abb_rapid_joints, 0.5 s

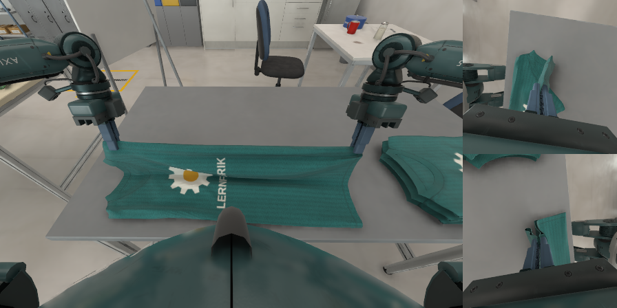R joints 110 57 -113 95 -69 98 126, 414 -319 939, -32 1 -95, -95 1 32, 5. L joints 109 54 -112 94 -68 97 127, 425 303 938, -31 0 -95, 95 -1 -31, 4. Torso joints 336. Base. Head 0 49. Camera 108 0 1261, 66 0 -75, 0 -100 0
T_ROB_R: MoveAbsJ [109.8,56.8,-112.6,95.1,-68.5,98.4,126.2], vmax, fine, tool0;
T_ROB_R: g_MoveTo 4.6;
T_ROB_L: MoveAbsJ [109.0,53.9,-111.8,93.9,-68.4,97.1,127.0], vmax, fine, tool0;
T_ROB_L: g_MoveTo 4.0;
Set_torso [336.2];
Set_base [0.0,0.0,0.0];
Set_head [0.0,48.7];

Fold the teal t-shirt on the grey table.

T_ROB_R: MoveAbsJ [108.3,53.7,-115.3,90.9,-67.9,96.8,124.0], vmax, fine, tool0;
T_ROB_R: g_MoveTo 5.9;
T_ROB_L: MoveAbsJ [106.1,51.3,-112.3,89.7,-68.5,96.3,124.9], vmax, fine, tool0;
T_ROB_L: g_MoveTo 0.0;
Set_base [-0.2,-0.1,0.0];
